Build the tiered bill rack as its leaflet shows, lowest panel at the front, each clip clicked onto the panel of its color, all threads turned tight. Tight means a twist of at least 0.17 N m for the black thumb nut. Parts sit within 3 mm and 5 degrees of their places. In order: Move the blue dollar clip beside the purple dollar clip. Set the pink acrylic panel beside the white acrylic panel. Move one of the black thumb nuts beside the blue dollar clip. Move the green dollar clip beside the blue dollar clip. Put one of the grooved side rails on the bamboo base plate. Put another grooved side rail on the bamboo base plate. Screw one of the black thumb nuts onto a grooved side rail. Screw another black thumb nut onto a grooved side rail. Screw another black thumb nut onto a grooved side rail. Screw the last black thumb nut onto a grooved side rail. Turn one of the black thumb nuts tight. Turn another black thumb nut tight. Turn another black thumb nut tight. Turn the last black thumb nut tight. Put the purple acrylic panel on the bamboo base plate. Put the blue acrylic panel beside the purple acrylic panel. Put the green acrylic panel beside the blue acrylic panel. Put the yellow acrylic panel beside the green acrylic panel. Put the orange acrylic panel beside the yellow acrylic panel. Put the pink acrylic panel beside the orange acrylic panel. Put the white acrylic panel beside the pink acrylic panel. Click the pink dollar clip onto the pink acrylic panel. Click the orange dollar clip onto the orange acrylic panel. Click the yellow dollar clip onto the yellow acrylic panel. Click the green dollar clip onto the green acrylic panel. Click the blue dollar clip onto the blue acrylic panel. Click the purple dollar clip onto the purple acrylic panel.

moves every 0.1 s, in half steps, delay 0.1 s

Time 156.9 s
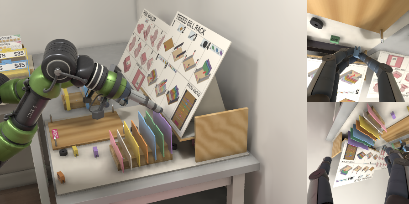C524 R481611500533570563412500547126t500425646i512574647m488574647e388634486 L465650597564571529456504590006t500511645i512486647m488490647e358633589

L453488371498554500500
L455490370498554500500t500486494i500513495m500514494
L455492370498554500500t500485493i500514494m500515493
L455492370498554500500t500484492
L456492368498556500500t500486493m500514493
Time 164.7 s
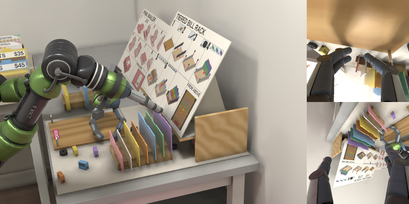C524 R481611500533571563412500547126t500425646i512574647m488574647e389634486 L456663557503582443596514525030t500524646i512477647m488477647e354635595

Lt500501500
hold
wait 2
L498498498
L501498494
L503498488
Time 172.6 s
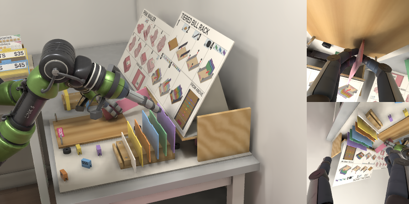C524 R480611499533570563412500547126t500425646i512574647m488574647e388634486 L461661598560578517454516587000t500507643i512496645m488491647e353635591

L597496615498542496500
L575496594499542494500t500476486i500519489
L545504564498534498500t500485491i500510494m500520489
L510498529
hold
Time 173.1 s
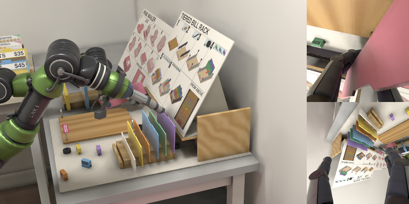C524 R482612501533571563412500547126t500425646i512574647m488574647e389634487 L478662618563578500479518596000t500496638i512506641m488499644e361633600

L494490501500502498500i500510494
hold
Lt500488493i500509495m500516491
L500502502t500493497i500504498m500512494
Lt500498500i500500501m500507497
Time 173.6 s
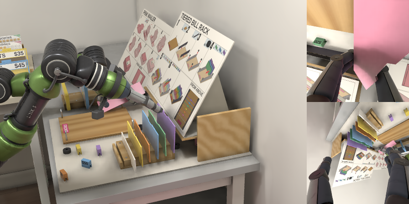C524 R481611500533571563412500547126t500425646i512574647m488574647e388634486 L477661617564577499480518596000t500497638i512506641m488499644e361633600

Lt500499501i500499501m500506498
L496498500t500498500m500507497
Li500501500
Lt500497499m500509496
hold
hold
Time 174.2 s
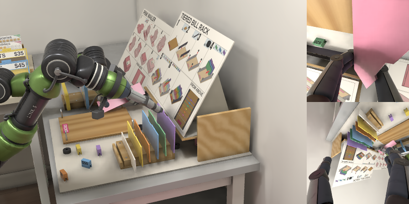C524 R481611500533570563412500547126t500425646i512574647m488574647e388634486 L477661617564577499480518596000t500497640i512505642m488498645e361633600

hold
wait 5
L498500502t500498499i500500501m500507496
L498502502t500507502i500491502m500499498
L498506502t500517504i500481504m500488500
L498508500t500521505i500477504m500484501
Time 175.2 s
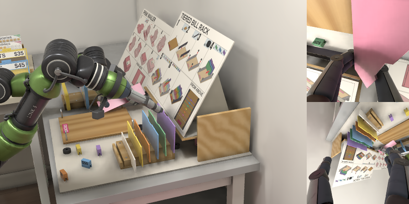C524 R481611500533571563412500547126t500425646i512574647m488574647e388634486 L477661617564577499480518596000t500498640i512504642m488497645e361633600

L498506500i500479505
L498504500t500518506
hold
hold
L498500502
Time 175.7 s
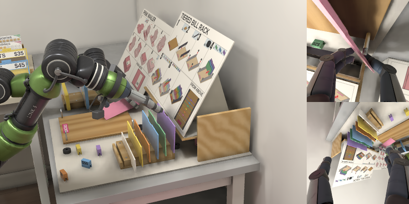C524 R481611500533571563412500547126t500425646i512574647m488574647e388634486 L477663617564577499480518596019t500519645i512483646m488482647e360633600

hold
hold
hold
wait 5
L498496500
hold
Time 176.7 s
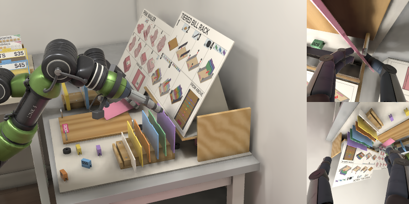C524 R481611500533571563412500547126t500425646i512574647m488574647e388634486 L477663617564577499480518596020t500519646i512482646m488482647e360633600

hold
hold
L498500500500498500500t500496500i500504500m500504500
L496500500500494500500t500495500m500505500
L496500500500488500500t500495500i500505500
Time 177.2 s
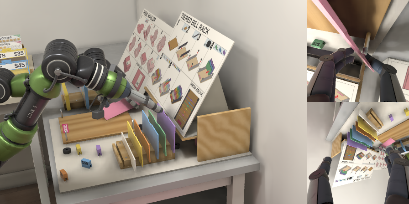C524 R481611500533571563412500547126t500425646i512574647m488574647e388634486 L477663617564577500479518596018t500518646i512483647m488483647e361633600

L496498498500482498500t500501500i500499500m500505500
L496500498500480498500t500502500m500505500
L497500496500480500500i500498500m500505500
L496500498500480500500m500505500
L496498498500482500500m500505500
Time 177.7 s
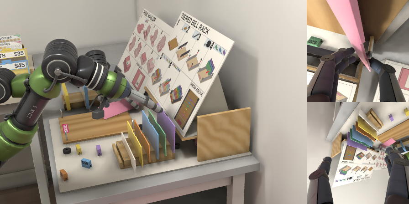C524 R481611500533571563412500547126t500425646i512574647m488574647e388634486 L477663617564577507468518593014t500517646i512484647m488490647e362632598

L496500498500484500500t500499500m500503500
L498500498500488500500t500495499i500503499m500502499
L498500498500492500500t500492497i500506498m500503498
Lt500491497i500507498m500504498
L498498502m500504498
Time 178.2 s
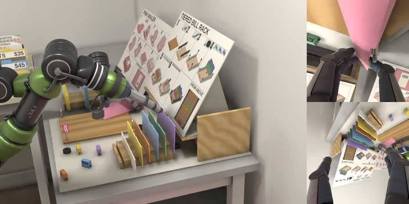C524 R481611500533571563412500547126t500425646i512574647m488574647e388634486 L477663616562577514458518589007t500514645i512485646m488494646e364631597

Li500504499
Lm500504498
hold
Lm500504499
hold
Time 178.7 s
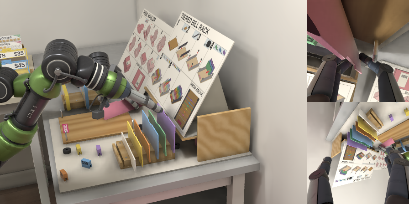C524 R481611500533570563412500547126t500425646i512574647m488574647e388634486 L477663616562577515457518589001t500510644i512489645m488496645e364631597

Lt500497499
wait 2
L498498498502502502500t500493497i500506498m500507497
L499498494505504505500t500489495i500509497m500510495
L501496490509506507500
L502494486513508508500t500489495m500510495
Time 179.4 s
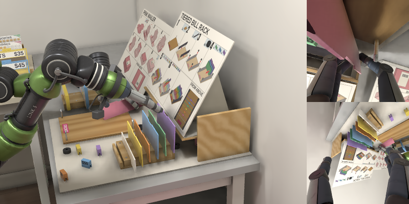C524 R481611500533571563412500547126t500425646i512574647m488574647e388634486 L477663616561578516459514590000t500509643i512491645m488497645e365631597

L502494482515510510500
L502496482517512512500
L502496482517512512500
L504496482517512512500
L504498482517512510500
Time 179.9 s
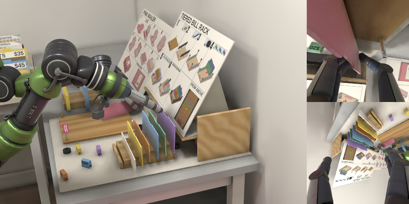C524 R481611500533571563412500547126t500425646i512574647m488574647e388634486 L478663612556581520466500594000t500509643i512491645m488497645e368629594

L502498484517510510500
L502500484517510510500
L502498486515510510500
L501500490
hold
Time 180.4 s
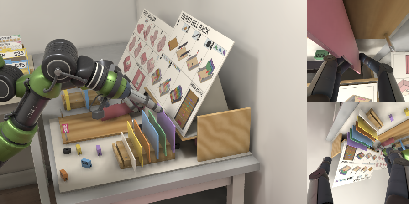C524 R481611500533570563412500547126t500425646i512574647m488574647e388634486 L479663608551582526473486595000t500509643i512491645m488497645e370628591

L498502498502502500500
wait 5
Lm500511495
hold
hold
L498498502498500500500
L498498502496500500500
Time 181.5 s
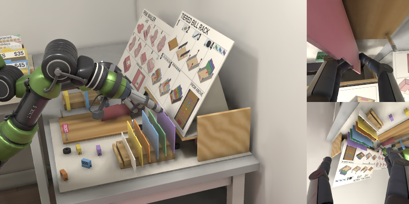C524 R481611500533570563412500547126t500425646i512574647m488574647e388634486 L479663608551582526474485596000t500509643i512491645m488497645e370628591

L496498503494500497500
L496498503493500495500
L496498503491500495500
L498496504491500495500
L498498504492500497500
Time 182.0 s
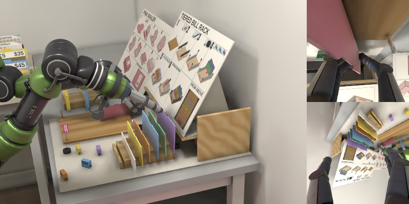C524 R481611500533570563412500547126t500425646i512574647m488574647e388634486 L479663608553582522474491596000t500509643i512491645m488497645e368629592

L498498504494500497500
hold
hold
hold
hold
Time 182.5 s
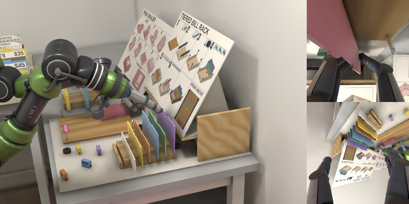C524 R481611500533570563412500547126t500425646i512574647m488574647e388634486 L479663609554582520474494596000t500509643i512491645m488497645e368629593

Lt500490496i500508497m500512494
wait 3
Lt500494498i500504499m500507497
Lt500499500i500501500m500501500
Lt500501500i500499500m500499500
hold
L498498500498498500500m500500499
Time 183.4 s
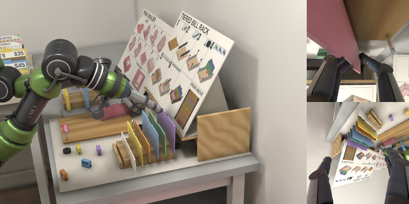C524 R481611500533570563412500547126t500425646i512574647m488574647e388634486 L479663609554582520474494596001t500511644i512490646m488495646e368629593

L496498500496496500500
L496498500492492499500
L494496501488490501500
L494496501484486500500
L494494499484484500500
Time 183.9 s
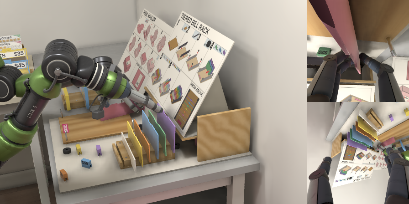C524 R481611500533570563412500547126t500425646i512574647m488574647e388634486 L478663608553583517468500595002t500511644i512489646m488495646e369628593

L494494499484484500500
L494494499484484500500
L492496499482486500500
L490496499484486500500t500499499
L484496496486488500500
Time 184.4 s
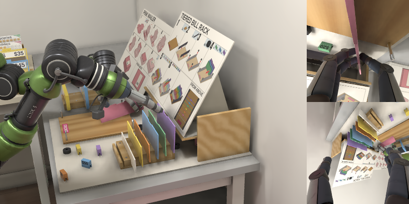C524 R481611500533570563412500547126t500425646i512574647m488574647e388634486 L477662608551585513457512590002t500511644i512490646m488495645e371627594

L475496489m500502500
L468498484496496500500
L462500479
L460498479m500501499
L458500479m500501499
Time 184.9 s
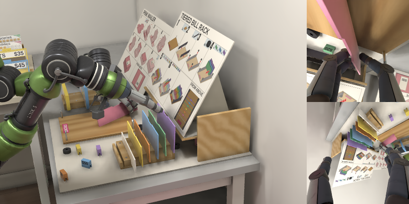C524 R481611500533570563412500547126t500425646i512574647m488574647e388634486 L471662604551585512454515587002t500511643i512489646m488496646e366630593

L458498479
L458500479
L458498479
L458500479
L458498479
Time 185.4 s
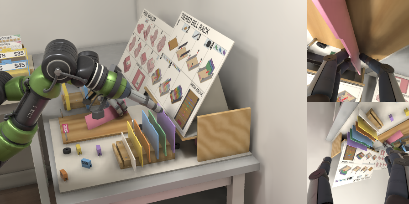C524 R481611500533570563412500547126t500425646i512574647m488574647e388634486 L462662599551585512454515588002t500511643i512489646m488496645e359633592

L458500479
L460498479
L464500481500500498500
L468500484503498494500i500500499
L472500484503498492500
